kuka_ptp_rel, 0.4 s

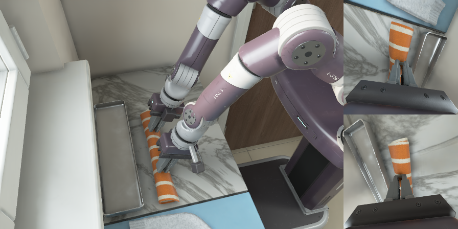R joints -16 47 -2 106 -54 9 -21, 552 -74 47, 41 -1 -91, -91 1 -41, 10. L joints -17 48 -2 106 -55 9 -20, 554 72 47, 42 0 -91, 91 0 42, 10. Torso joints 654. Base. Camera 624 479 771, -15 -62 -77, -97 23 0

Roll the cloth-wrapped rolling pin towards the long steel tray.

R: PTP_REL {A1 -0.22, A2 -6.04, A3 7.61, A4 -1.41, A5 -23.00, A6 -0.61, A7 22.97}
R: GRIP(41.9)
L: PTP_REL {A1 0.34, A2 -6.22, A3 7.65, A4 -1.10, A5 -24.08, A6 -1.18, A7 23.74}
L: GRIP(42.8)
